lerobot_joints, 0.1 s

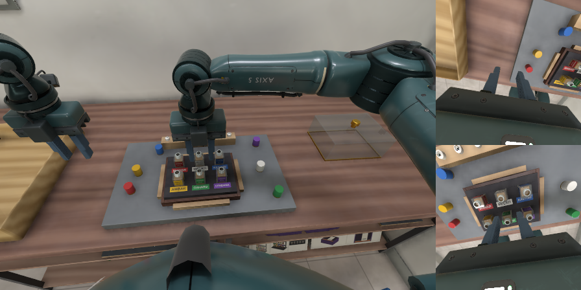R joints 94 15 -92 96 -87 88 -99, 424 0 128, 0 0 -100, 0 -100 0, 36. L joints 95 61 -88 110 -86 95 -132, 429 278 161, 1 1 -100, -1 -100 -1, 36. Torso joints 349. Base. Camera 110 -8 478, 70 -7 -71, -10 -99 0
{"right_j1.pos": 93.9, "right_j2.pos": 15.4, "right_j3.pos": -92.5, "right_j4.pos": 95.9, "right_j5.pos": -86.6, "right_j6.pos": 88.1, "right_j7.pos": -99.5, "right_grip.pos": 32, "left_j1.pos": 95.4, "left_j2.pos": 60.8, "left_j3.pos": -88.2, "left_j4.pos": 109.7, "left_j5.pos": -85.7, "left_j6.pos": 95.3, "left_j7.pos": -131.5, "left_grip.pos": 32, "t1.pos": 348.5, "forward.pos": 0.0, "left.pos": 0.0, "turn_left.pos": 0.0}

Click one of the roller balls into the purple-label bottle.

{"right_j1.pos": 94.8, "right_j2.pos": 15.6, "right_j3.pos": -93.4, "right_j4.pos": 85.8, "right_j5.pos": -85.3, "right_j6.pos": 88.2, "right_j7.pos": -109.7, "right_grip.pos": 32, "left_j1.pos": 95.4, "left_j2.pos": 60.8, "left_j3.pos": -88.2, "left_j4.pos": 109.7, "left_j5.pos": -85.8, "left_j6.pos": 95.2, "left_j7.pos": -131.5, "left_grip.pos": 32, "t1.pos": 348.9, "forward.pos": 0.0, "left.pos": -0.1, "turn_left.pos": 0.0}
